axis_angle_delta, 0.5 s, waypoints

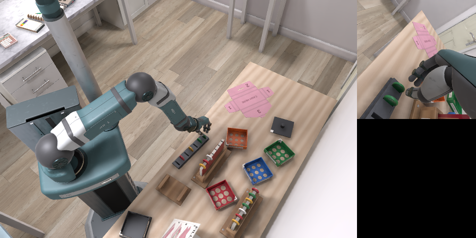R -54 578 72, 16 11 -98, -42 91 3, 12, tips 15 33 125, 23 60 126, 6 61 126. Base. Camera 604 266 1285, -54 15 -83, 37 93 -7

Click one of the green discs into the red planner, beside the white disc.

position: -0.6 -0.1 -2.5; rotation: -0.84 0.47 0.29 0.5; gripper: 1.2; thumb: 0.0 0.0 0.0; index: 0.0 0.1 0.0; middle: 0.0 0.1 0.0
base: 0.0 0.0 0.0
